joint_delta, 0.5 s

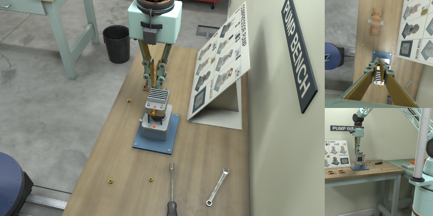R joints -14 47 84 0 49 105, 892 217 187, -1 0 -100, 100 -1 -1, 9. Torso joints 164. Base. Camera 1027 -374 725, -12 67 -74, 98 20 2

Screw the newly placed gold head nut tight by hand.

R500501499499499617515 B500500500
